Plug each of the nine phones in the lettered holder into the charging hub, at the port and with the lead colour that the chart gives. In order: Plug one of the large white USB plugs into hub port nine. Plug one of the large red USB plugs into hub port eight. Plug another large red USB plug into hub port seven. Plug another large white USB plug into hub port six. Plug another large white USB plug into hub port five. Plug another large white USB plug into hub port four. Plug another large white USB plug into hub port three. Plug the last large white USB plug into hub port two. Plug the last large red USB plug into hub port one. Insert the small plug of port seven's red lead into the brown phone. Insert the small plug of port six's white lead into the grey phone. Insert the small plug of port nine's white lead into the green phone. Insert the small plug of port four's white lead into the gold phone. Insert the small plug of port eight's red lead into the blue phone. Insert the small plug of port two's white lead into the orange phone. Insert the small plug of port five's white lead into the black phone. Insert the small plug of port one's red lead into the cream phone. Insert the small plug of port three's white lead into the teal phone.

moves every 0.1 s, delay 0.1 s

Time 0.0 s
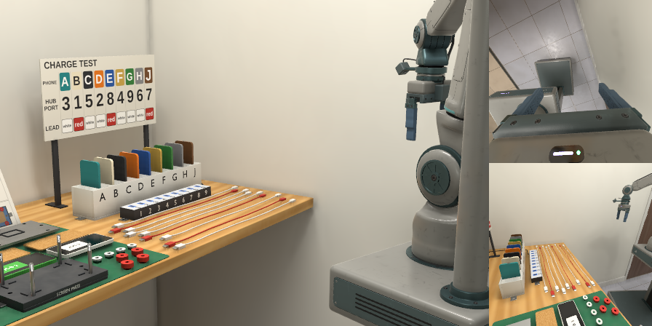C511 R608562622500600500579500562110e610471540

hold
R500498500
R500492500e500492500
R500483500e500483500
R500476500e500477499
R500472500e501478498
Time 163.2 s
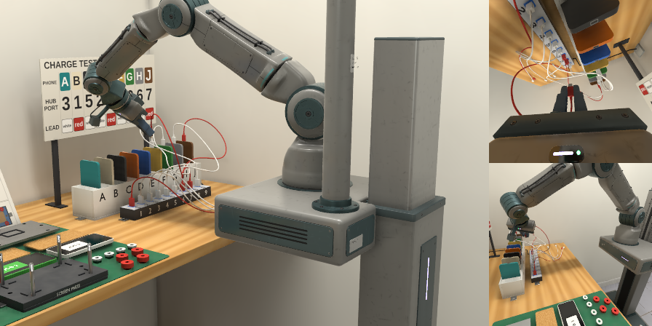C511 R433573711547570554433488573011e467490630

R477517517494483493500
R484513512497490496500
R491509508
R496505503500499500500
hold
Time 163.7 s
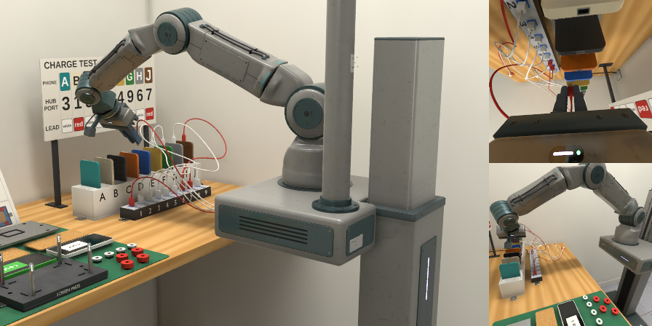C511 R424580718541570558418500558011e463500636

R500500500
hold
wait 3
R500501506499500500500
R501503512
R502505519498500501500
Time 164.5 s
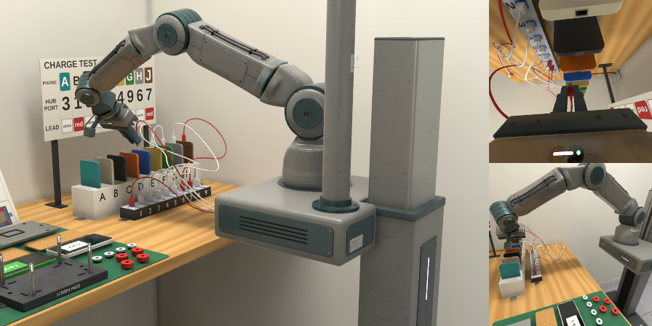C511 R423580718541570558418500558011e463501636

R502505521
R501505517499499501500
R500507510
R500506504
R500507501
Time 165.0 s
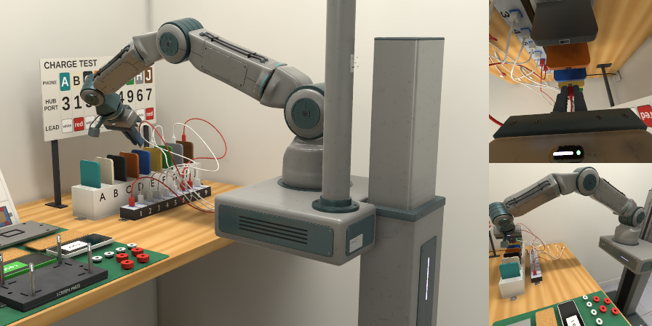C511 R424583727540572557418501557011e464506642

R500507500
R500508500
R500510500
R500512500
hold
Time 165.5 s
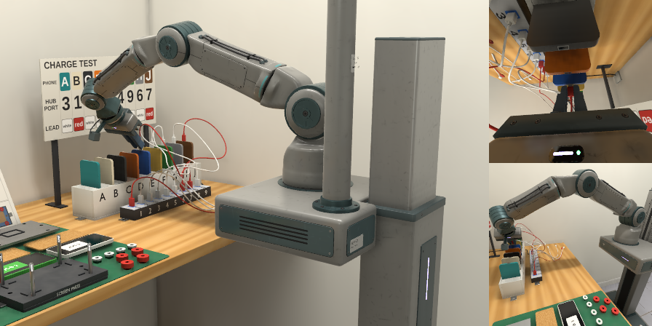C511 R424585727540571558418500557011e463508643

R500509500
hold
hold
R500504500
R500501500
R500500500
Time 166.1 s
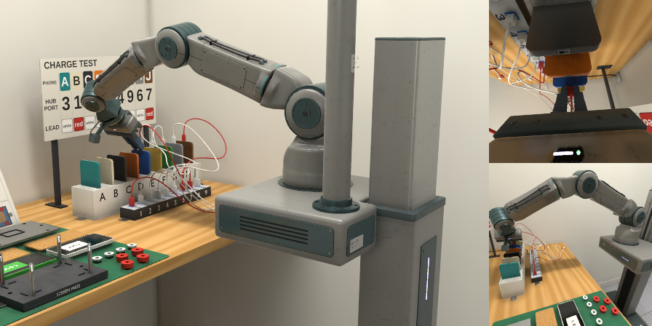C511 R424586727540571558418500557011e463509643

R500500500499500501510
hold
hold
hold
hold
hold
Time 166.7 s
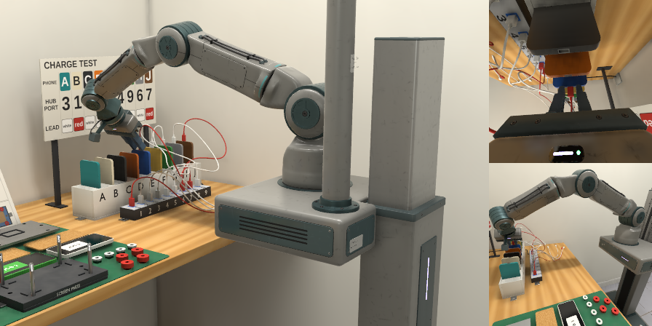C511 R424586727539572557418500557021e463508643

R499496497
R497492494500501500500
R496484488502504503500
R497476484504507507500
R501467481507512513500
R508462482509518518500
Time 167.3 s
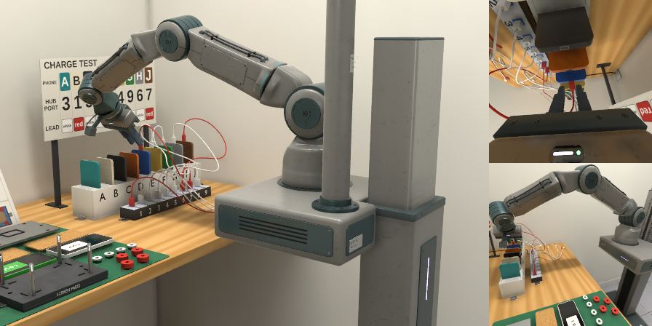C511 R423580723539573557421495561021e464503639

R518463486511523523500
R529468491512526526500
R540476496513527527500
R547483500512528526500
R550491502511529526500
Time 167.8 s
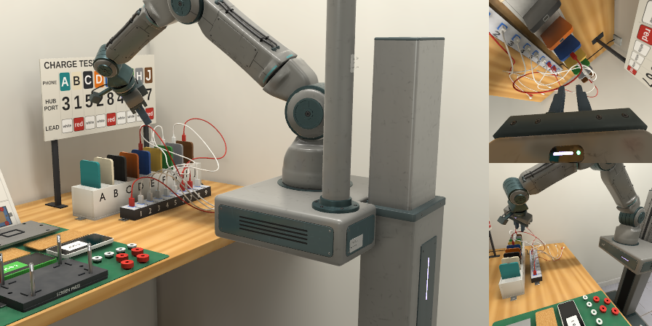C511 R434563716531575558461455580021e474481629

R552495504510529525500
R553499504510529524500
R553501504510530523500
R553504504509530523500e511488490
R552507504508530522500
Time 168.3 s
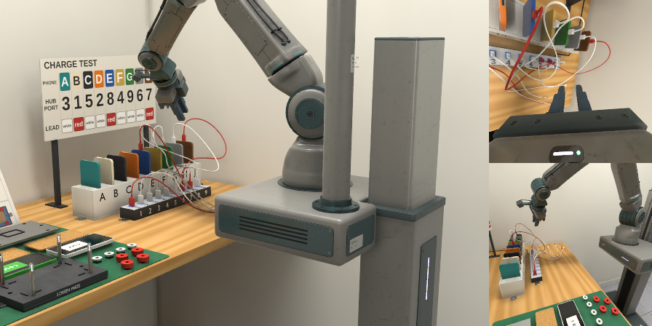C511 R461561718527577558527436572021e485468622

R552510503508531521500
R552513503508532520500
R552516502507532519500
R551519501507532518500
R550522501506532517500
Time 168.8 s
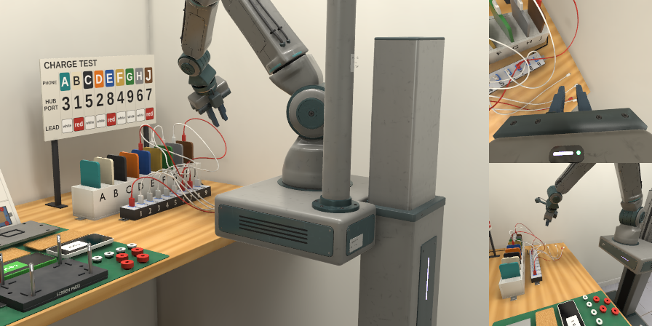C511 R488567719529579554580449532021e488466620

R549524500506533516500
R548527500505533514500
R546529499505534513500
R544532498505534513500
R541535498505535512500
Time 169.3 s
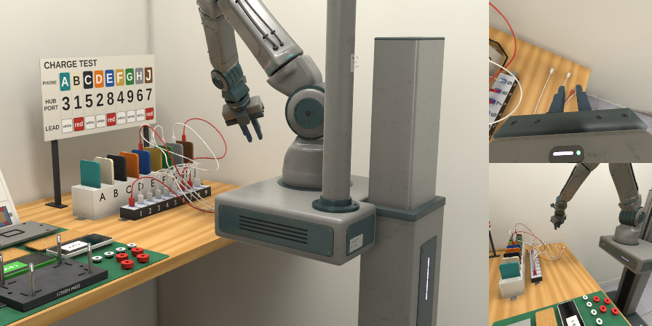C511 R513580719536583543593474473021e486471629

R537539498505535511500
R532542498505535509500
R525544498504533508500
R518546498503529507500
R512542498503522505500
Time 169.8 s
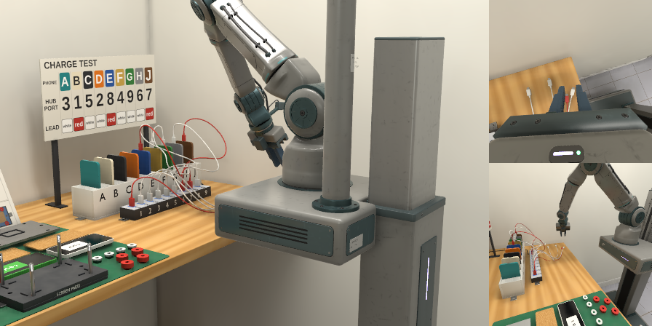C511 R530598718542586529566493425021e483484647

R507536498502515503500
R502525498501508502500
R502515499
R500506500
R500502500500500500500
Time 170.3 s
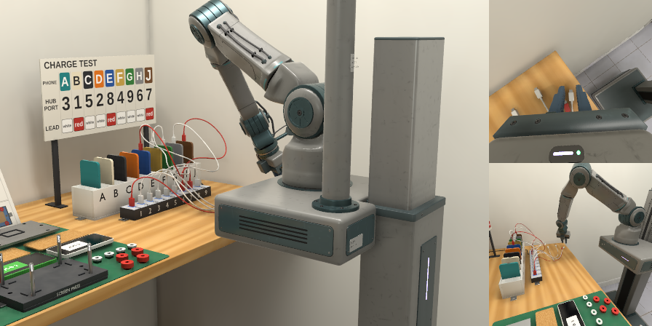C511 R535616717543588519541499409021e482496657

hold
hold
hold
hold
hold
R498503499502500495500
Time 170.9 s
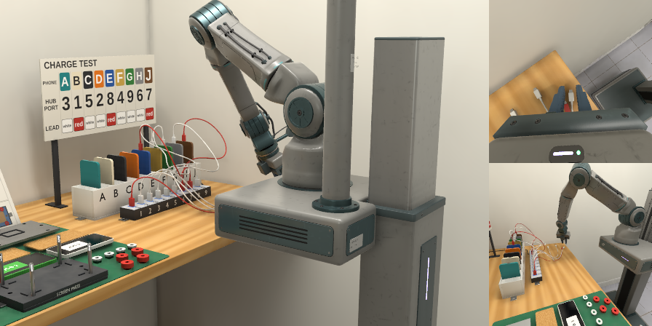C511 R535617717543588519541499409021e482497658

R495506498505500489500
R489510496507500483500
R488510495509499480500
R492511497508499483500
R496510499506500488500
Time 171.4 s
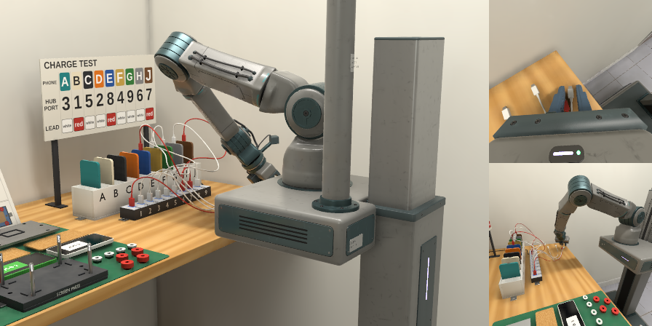C511 R531621716563573527541499409021e462516646

R502509501503500494500
R503508501
R503505501
R502503501
hold
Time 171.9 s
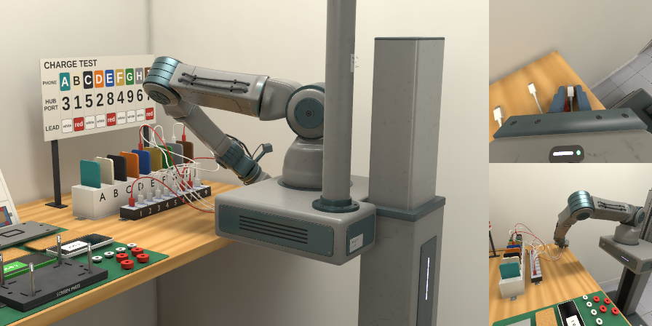C511 R532624716568567530541500409021e455530639

R500500500500500500479
hold
hold
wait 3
R500496500
R499490500499500499500
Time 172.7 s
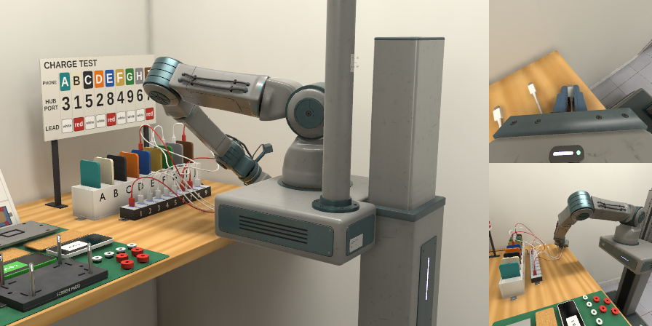C511 R532625716568567530541500409011e455530640

R496479501496498498500
R492471502490495497500
R486463503483491495500
R481459503476488492500
R475456503471485491500
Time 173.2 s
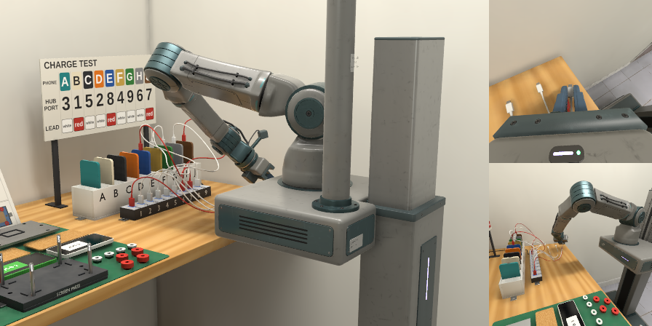C511 R528613717569568526547486413011e457520638

R470456502469484491500
R466458499469483491500
R461461494469483491500
R457466488471483491500
R455471482473482492500
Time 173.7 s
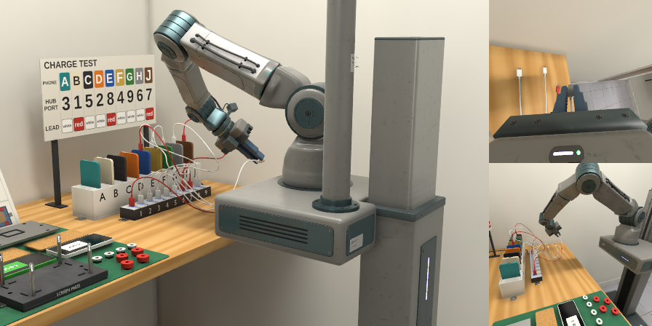C511 R512591717574566511562439451011e463502638

R453477477475481492500
R452480474476480493500
R451484472477479494500
R452487472477477495500
R452489472477475496500
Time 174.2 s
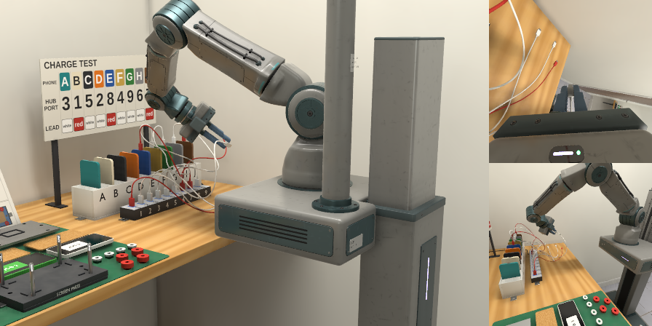C511 R488579705579560509560420505011e463495629

R451490474477472497500
R450491476477470497500
R451492480477469497500
R452494487477468497500
R455495493477467497500
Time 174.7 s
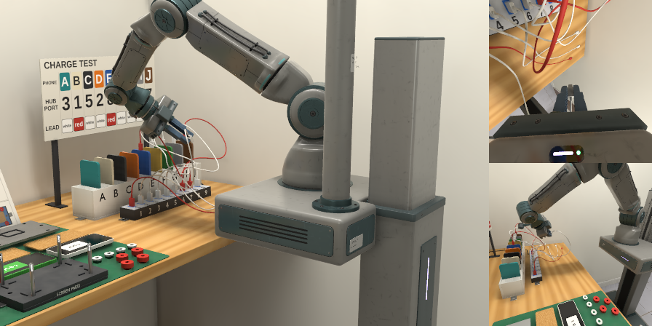C511 R462574693575562524536431563011e464489620

R458497499478466496500
R460498505480466495500
R463499511481466494500
R465500516482466493500
R468502519483465492500
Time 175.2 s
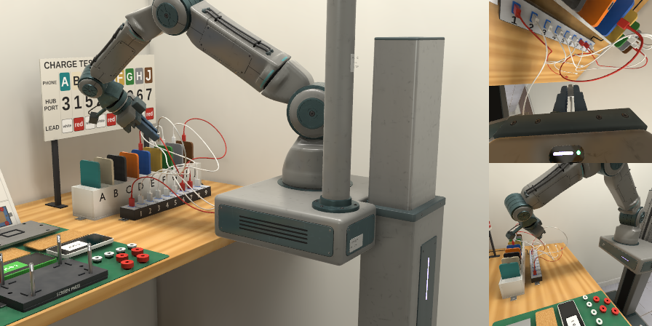C511 R440572693561568540483462591011e465489622

R469504520484464492500
R470507520486466491500
R471510520488469491500
R474513518491476493500
R479514515494483495500
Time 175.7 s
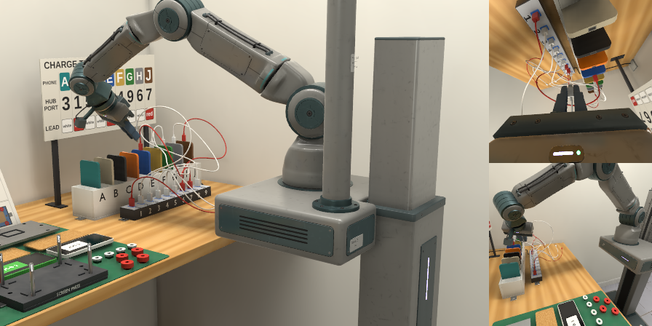C511 R425574702546573551433490574011e464494629

R485512511498490497500
R490509507499495499500
hold
R499501501
hold
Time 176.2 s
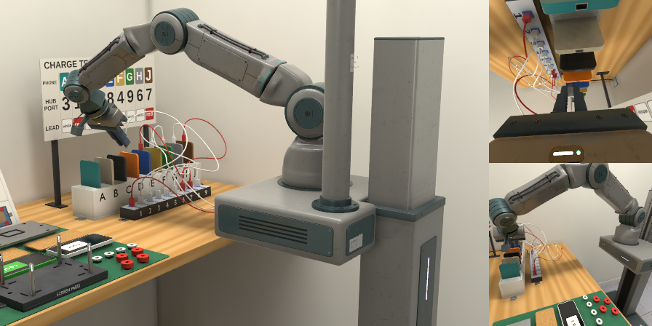C511 R417580708539574555418501557011e462500633

hold
hold
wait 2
R500501506
R501503512
R501505518
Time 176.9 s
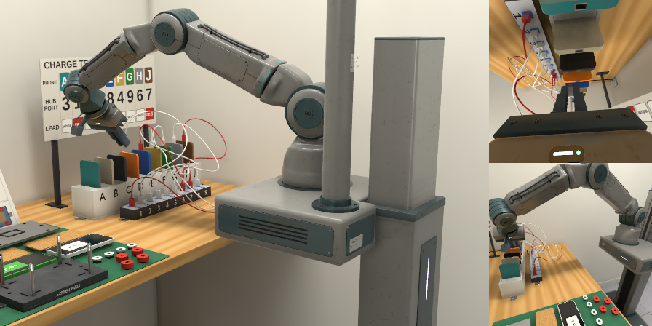C511 R416580709539574555418500557011e462501633

R501505519
R501506514
R500507508
R500506504
R500506502
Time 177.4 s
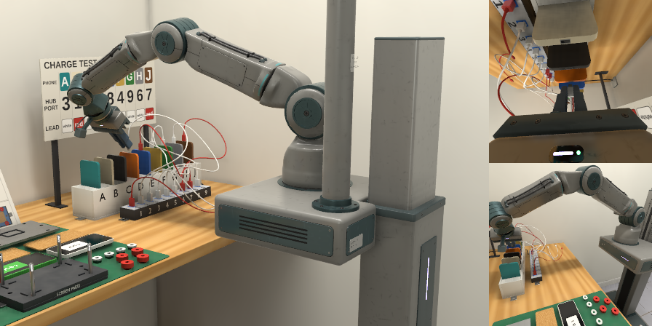C511 R417583716539574555418500557011e461506638

R500507500
R500508499
R500510499
R500512500
hold
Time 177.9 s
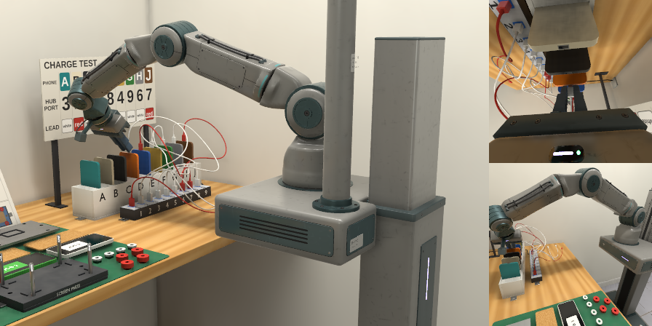C511 R417585717539573556418500557011e461508638

hold
hold
hold
R500503500
R500501500
R501500500
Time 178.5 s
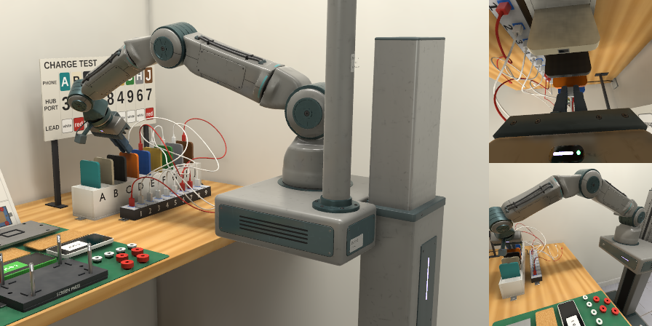C511 R417586717539573556418500557011e460509638

R501500500499500500510
R500500500500500500500
hold
hold
hold
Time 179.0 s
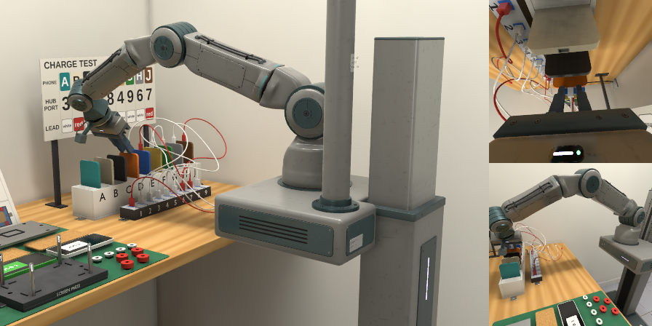C511 R417586717539574555418500557021e461508638

hold
R499496498
R498491494500500501500
R497483488502503503500
R497475484504506507500
R502466483506511513500
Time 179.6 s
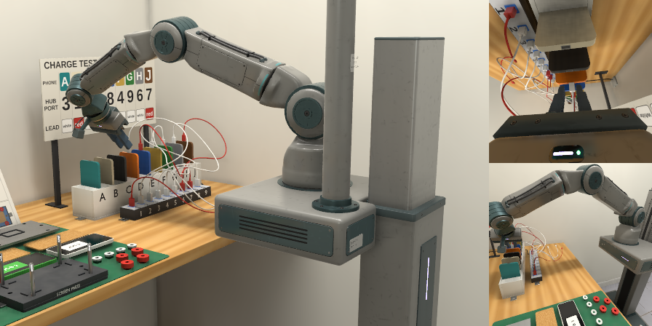C511 R416582713538574555420497559021e461505636

R510460485509515518500
R523461491511520522500
R532467498512522525500
R542477506511523526500
R548485512510524525500
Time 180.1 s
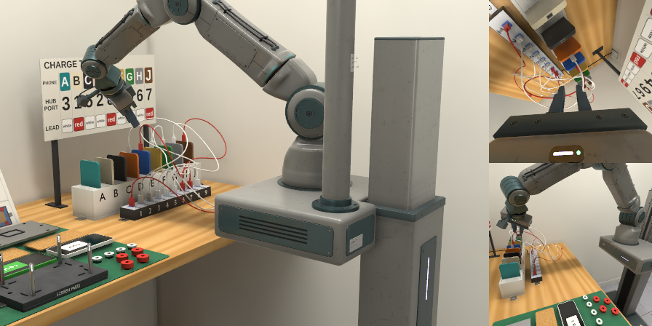C511 R426564709528576559450459576021e471483626

R551492516510524524500
R550495517510523523500
R551499517509523523500
R552501518508524523500
R552505519507524522500
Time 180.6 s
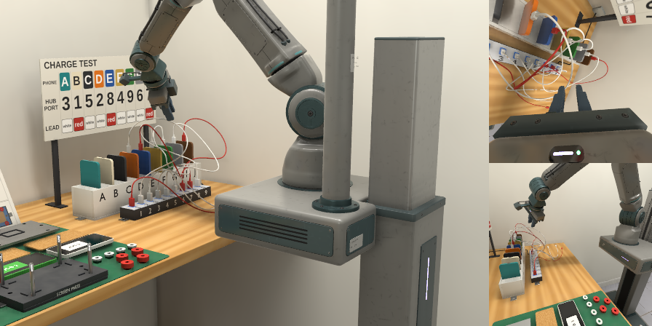C511 R452561717520576562506436576021e484469621

R551507519507524521500
R551511518506525520500
R550513518506525520500
R549517518505525519500
R549520517504526519500
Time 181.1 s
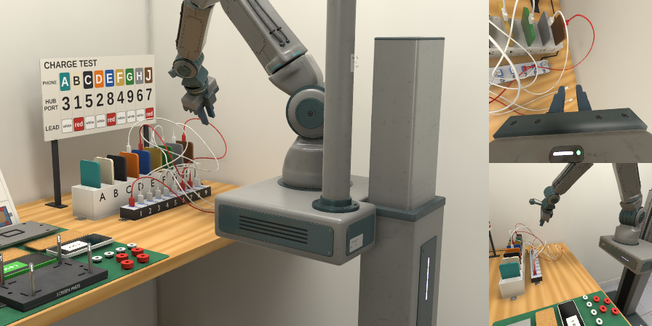C511 R479566726519576563560440553021e487467622

R548523517504526518500
R547526517503526518500
R545529516502526517500
R543532515502527516500
R540535514502527516500
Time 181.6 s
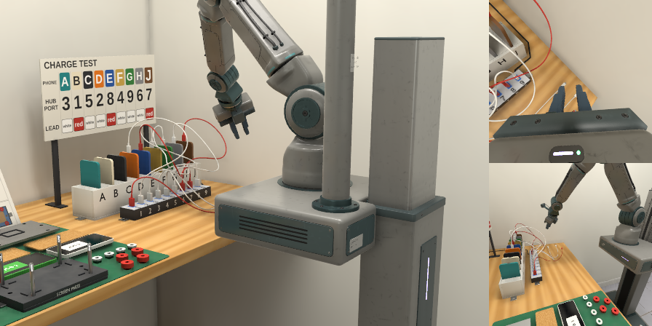C511 R503579735523579557592464513021e487472634

R536538513501528515500
R530542512500528515500
R521546511500528515500
R508547512500527513500
R496545513500525511500
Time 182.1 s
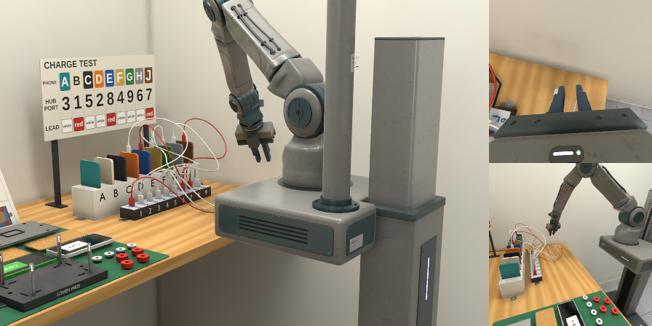C511 R518601741527585545593489464021e490484654

R487538513500519509500
R484529512500514506500
R486518510500507503500
R489510507500503501500
R495504503
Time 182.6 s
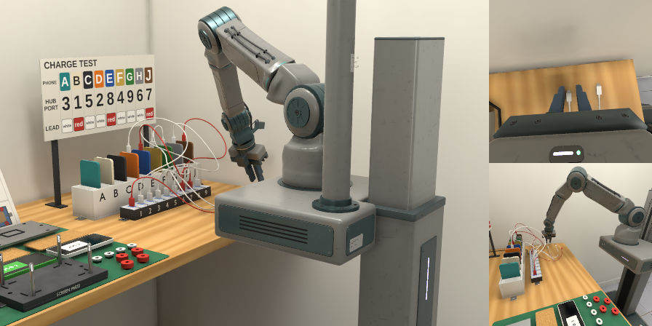C511 R513616747529588538581499441021e486500665

hold
hold
hold
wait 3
R498503498504500497500
R496507495509500493500
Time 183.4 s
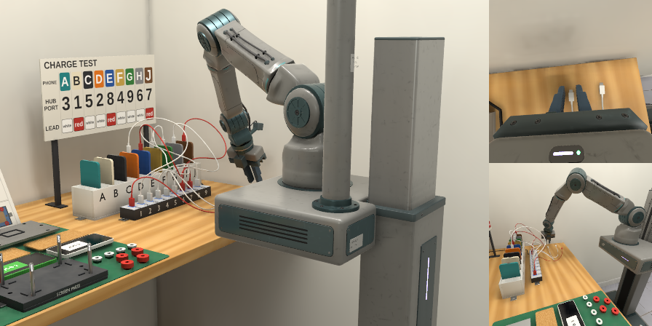C511 R512617748529588537580499440021e486502665

R493511491514500489500
R492511490517500487500
R494511493516500489500
R496510497512500492500
R502508501506500496500
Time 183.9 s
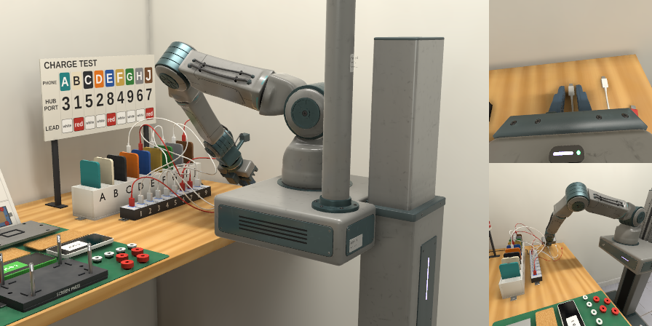C511 R508622744542572556580499440021e462522648

R503507503
R503505503
R502504501
hold
R500501500500500500479
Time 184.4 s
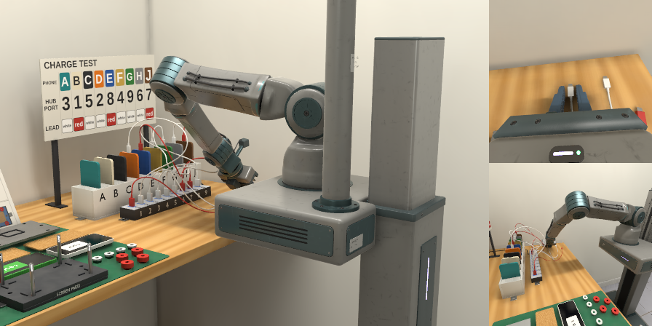C511 R509625745545567559580500440021e458530646

hold
hold
hold
hold
hold
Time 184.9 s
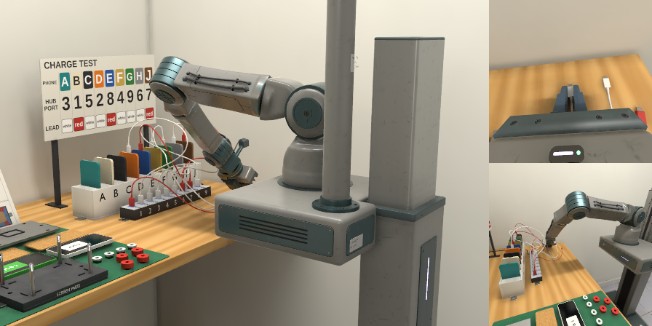C511 R509625745545567560580500440011e458530645

R501496500
R503490499499499499500
R507480495496498497500
R511471490492496494500
R514463482485493490500
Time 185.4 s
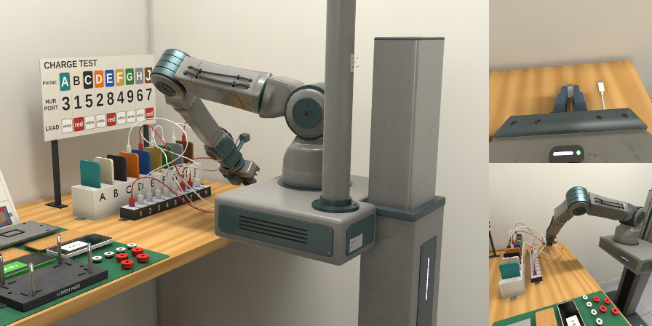C511 R511619744545568558581495442011e459526645

R515459475479490486500
R509455469475488483500
R501454466474487483500
R489454464474487483500
R481456464475488484500
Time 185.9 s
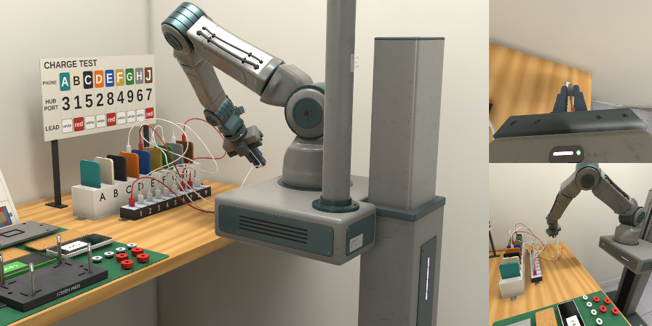C511 R515597729554574540584456469011e467499641

R472460465477488485500
R466465466479488485500
R460472467481487486500
R457477468482487487500
R455481469483486488500
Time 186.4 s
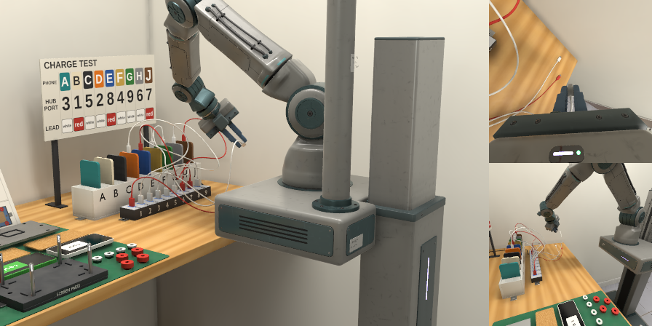C511 R499579712565571526572431509011e471484628

R453484470484484488500
R451488471485482489500
R451490472485481490500
R450492474484479491500
R449493475483477491500
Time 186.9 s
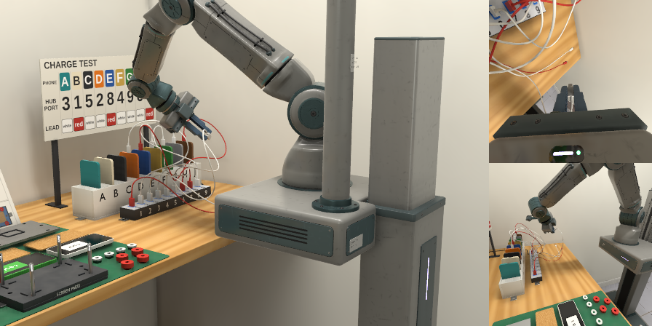C511 R474572697571565528548427548011e469482619

R448494476482474491500
R448495479481471492500
R448496483480469492500
R448498487480468491500
R449500493480467490500
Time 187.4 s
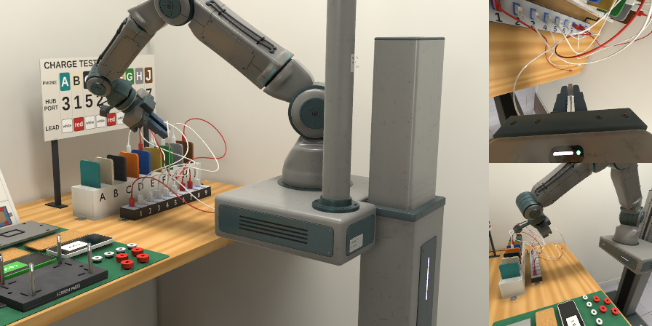C511 R447569686564566540503446584011e467483614

R452502499480466490500
R456504508480465490500
R459506514482464490500
R462511519484466489500
R465514522486469490500
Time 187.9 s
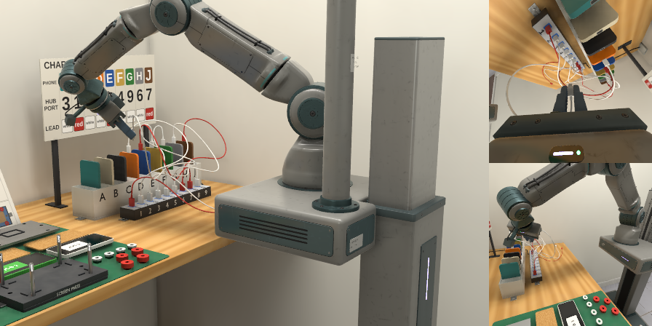C511 R423571689548571551443481580011e464489619

R470517521489475492500
R476517518493482494500
R483514513497490497500
R489510508499495499500
R496505504
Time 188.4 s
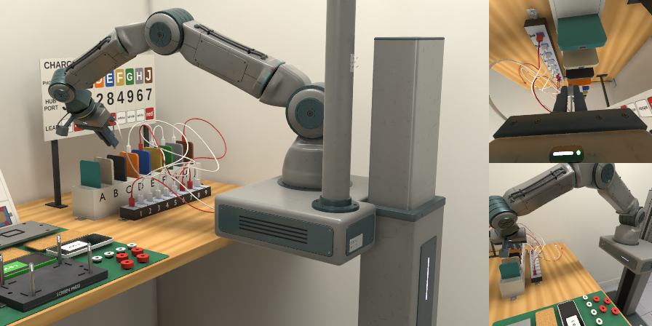C511 R410579697539574555419500558011e459501627

hold
R500500500500500500500
hold
hold
hold
